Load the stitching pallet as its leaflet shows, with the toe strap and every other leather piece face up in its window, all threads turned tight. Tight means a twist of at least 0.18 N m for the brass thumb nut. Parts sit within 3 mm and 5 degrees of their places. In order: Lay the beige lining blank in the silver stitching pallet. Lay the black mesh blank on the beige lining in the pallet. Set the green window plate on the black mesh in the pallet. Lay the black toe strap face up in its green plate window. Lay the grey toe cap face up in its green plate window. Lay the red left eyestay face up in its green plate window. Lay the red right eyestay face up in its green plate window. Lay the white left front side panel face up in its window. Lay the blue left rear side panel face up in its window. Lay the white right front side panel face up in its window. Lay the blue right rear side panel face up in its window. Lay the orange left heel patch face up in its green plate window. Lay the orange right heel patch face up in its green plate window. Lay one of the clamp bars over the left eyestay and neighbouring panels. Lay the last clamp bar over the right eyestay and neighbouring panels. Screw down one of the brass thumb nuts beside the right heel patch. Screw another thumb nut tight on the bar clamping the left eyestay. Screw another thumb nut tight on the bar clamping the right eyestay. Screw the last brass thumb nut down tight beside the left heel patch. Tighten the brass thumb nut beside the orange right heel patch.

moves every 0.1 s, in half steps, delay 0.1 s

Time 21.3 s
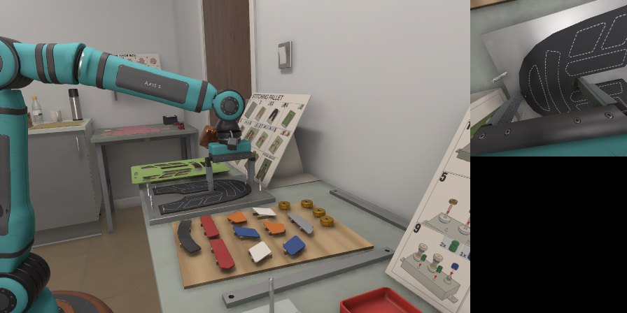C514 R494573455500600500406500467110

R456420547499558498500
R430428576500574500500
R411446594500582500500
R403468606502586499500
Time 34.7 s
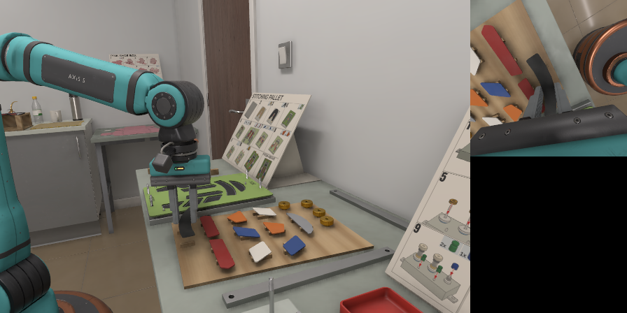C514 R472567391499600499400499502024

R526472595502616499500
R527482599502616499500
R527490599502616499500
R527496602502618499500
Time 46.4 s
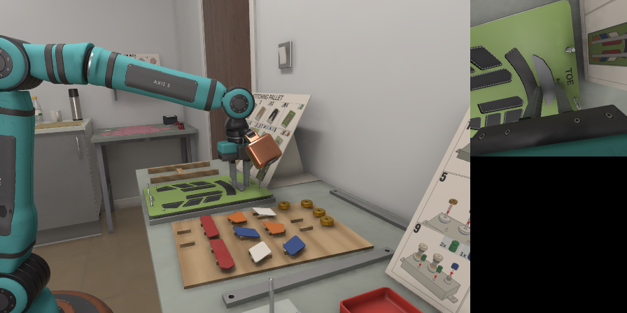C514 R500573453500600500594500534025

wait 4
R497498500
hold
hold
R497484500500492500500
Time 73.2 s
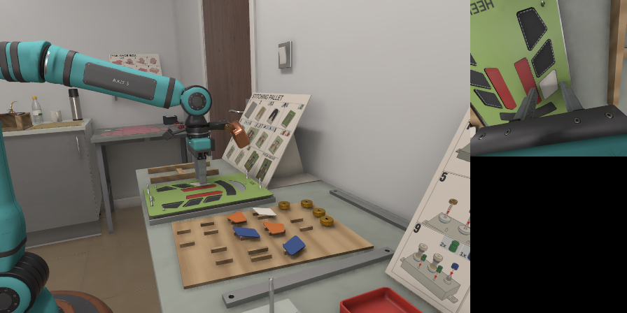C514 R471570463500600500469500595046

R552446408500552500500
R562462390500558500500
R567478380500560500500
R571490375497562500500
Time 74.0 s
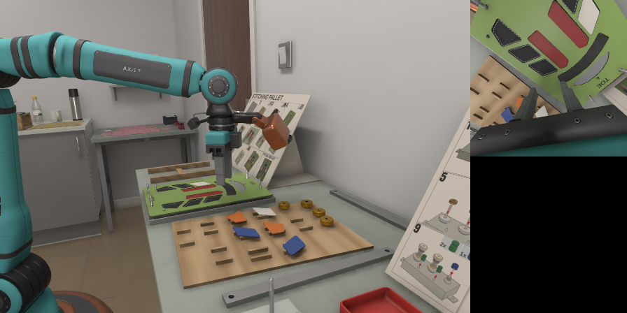C514 R492561429499600501532499595046

R571498372497562500500
R571498372497562500500
R571498372497562500500
R572498374499560498500
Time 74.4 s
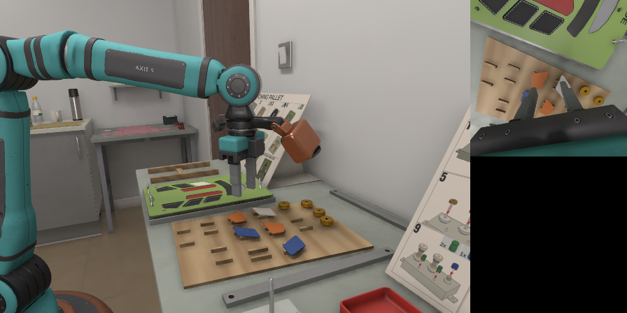C514 R503561408500600501563500578046

R572500374499560498500
R571506375498560501500
R569516379498560501500
R562526387497558500500
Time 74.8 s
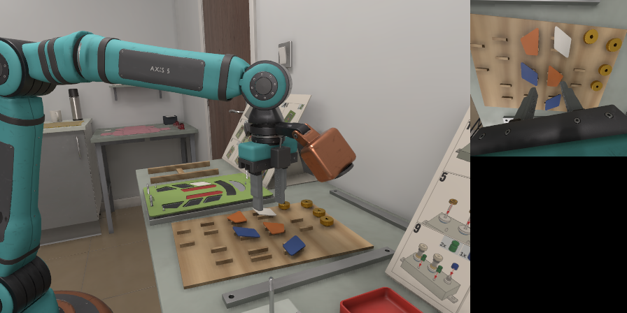C514 R515562387500600501585500552046

R547534415499546498500
R528536446499532498500
R514526476499518498500
R504514492
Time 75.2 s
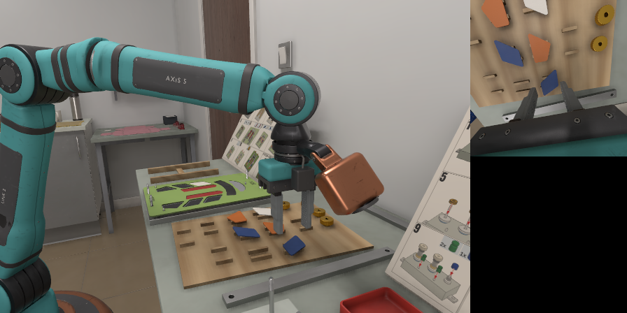C514 R523567374500600501596500529046

hold
hold
hold
R497510500500500500506
R497520500
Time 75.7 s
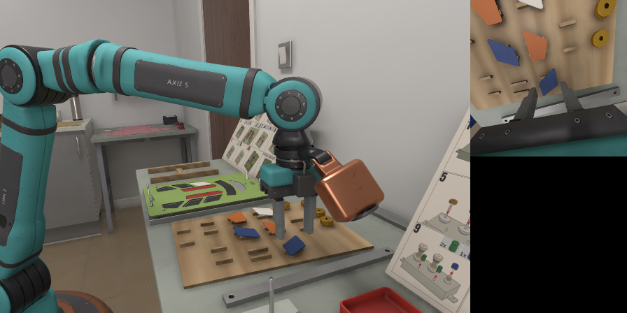C514 R523569373500600500596500527046

R497528500
R497524500
R497518500
R498510501
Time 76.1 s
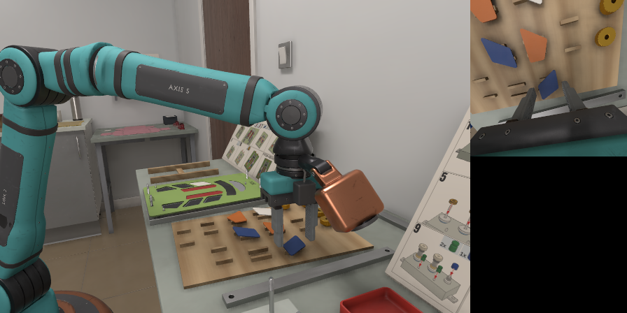C514 R523573373500600501596500527052

hold
hold
hold
R497496500500500500485
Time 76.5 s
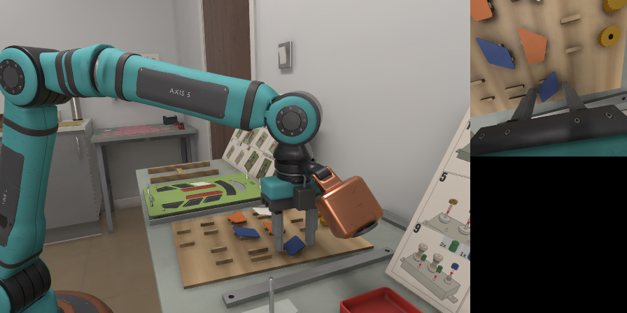C514 R523575373500600501596500527052

hold
hold
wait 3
R497492500
R495480504499496498500
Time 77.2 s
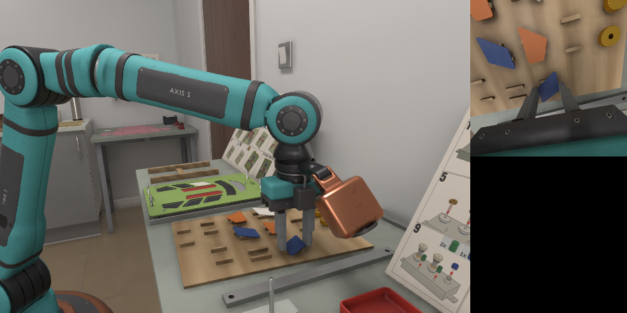C514 R523574373500600501596500527040

R482450520499482498500
R466424544499464498500
R442422574500450500500
R423440599500442500500
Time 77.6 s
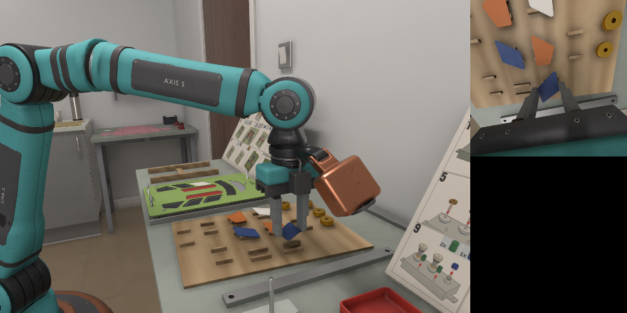C514 R520567377500600500592500539040

R411464615500438500500
R406482621500438500500
R403492624501438502500
R403496624501438502500
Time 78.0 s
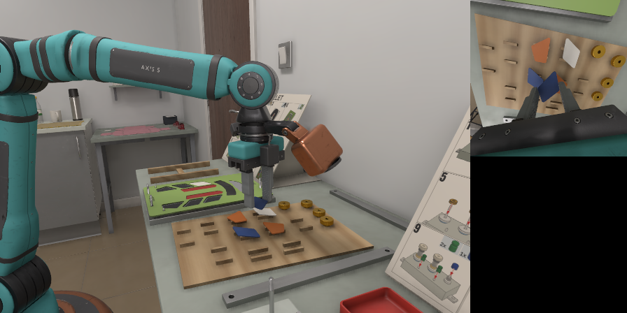C514 R507561396500600499574500568040

R404496626501438502500
R404496626503436500500
R404498626503436500500
R403498624503438500500
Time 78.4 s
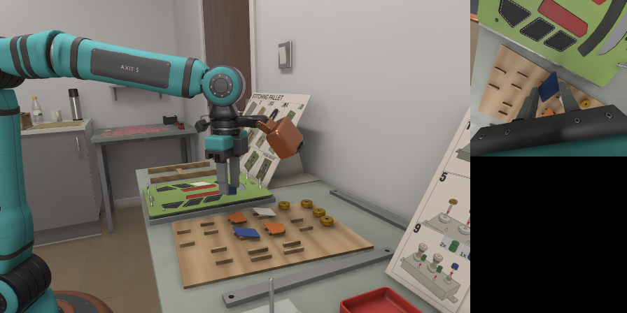C514 R492561416500600499545501589040

R403498624502438499500
R404498626502438499500
R404500626501438502500
R404504626501438502500
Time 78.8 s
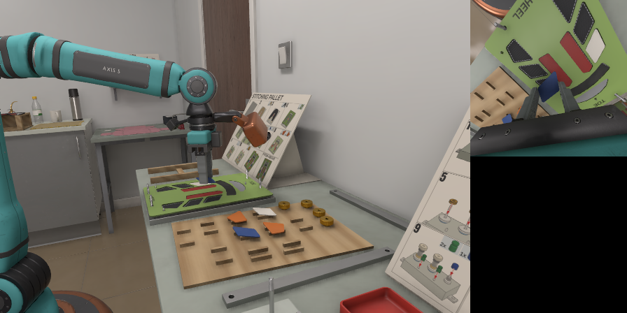C514 R476561436501600499511501599040

R407516620501438502500
R414528612503442500500
R435538585503454500500
R458542553503468500500
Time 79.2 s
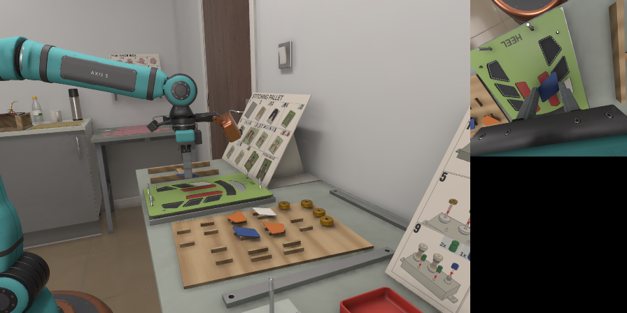C514 R462564456501600499477501597040

R479532525501482502500
hold
hold
hold
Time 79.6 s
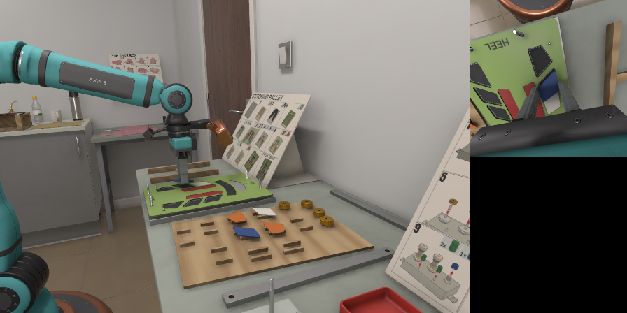C514 R459569460500600500466500594040

hold
R499506498
R500514497500502500500
R500516497
R499514498
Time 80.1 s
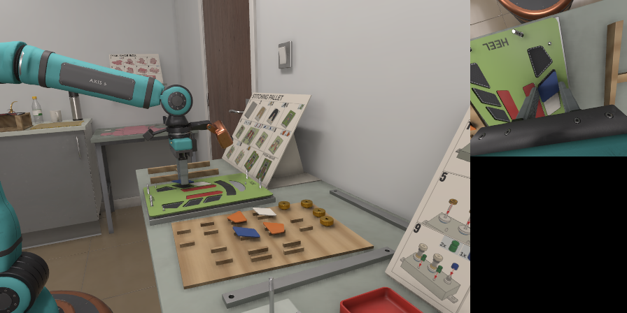C514 R459570460500600500466500594040

R499508498
R497506500
hold
hold
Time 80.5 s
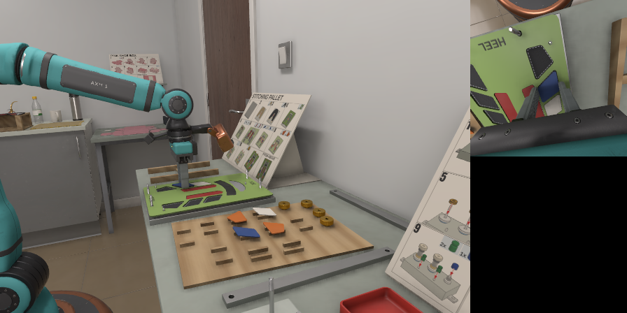C514 R459572460500600500467500594040

hold
hold
R499498498502500499510
hold
hold
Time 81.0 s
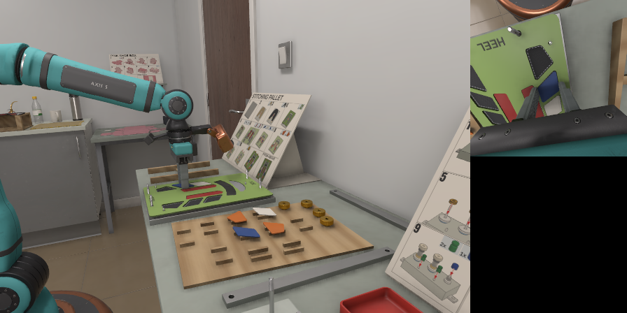C514 R459573460500600500467500594043

hold
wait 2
R499480498500506500500
R505462493500514500500
R528442474500536500500
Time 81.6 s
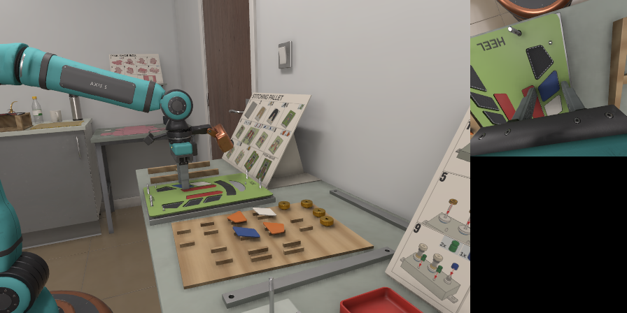C514 R459572460500600500468500595050

R557436450500558500500
R584448426498576501500
R601464409498586501500
R609482400498588501500
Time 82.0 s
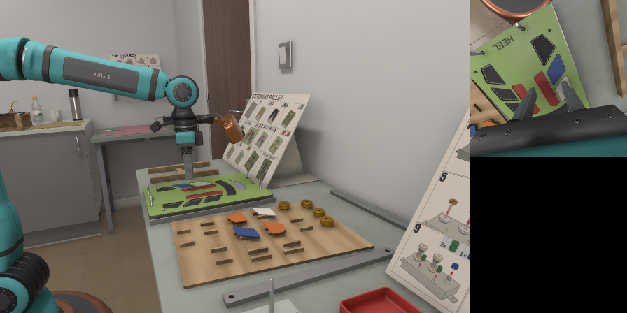C514 R466563454500600501494499600050

R612490397499590498500
R612496397499590498500
R612498397499590498500
R614502396497590500500
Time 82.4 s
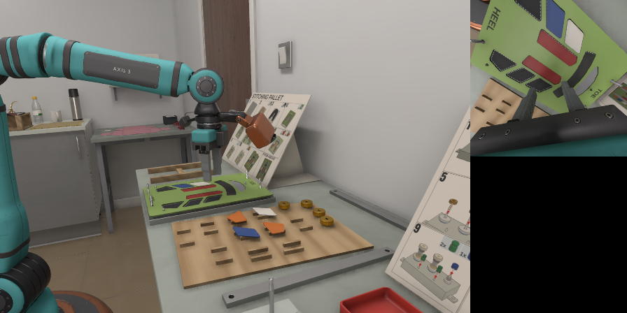C514 R484561438500600501543499590050

R612504397497588500500
R609514400497588500500
R602524406497582500500
R577536429499566498500
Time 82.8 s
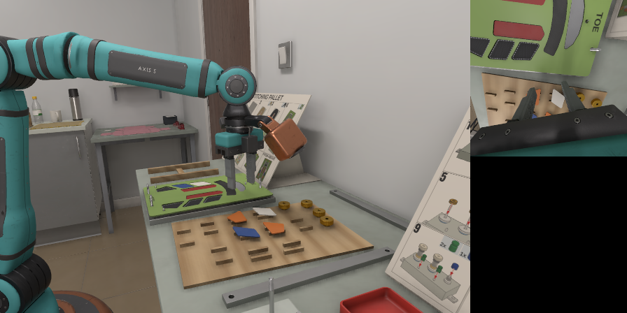C514 R503562421500600501581500558050

R547540456499548498500
R520530481
hold
hold
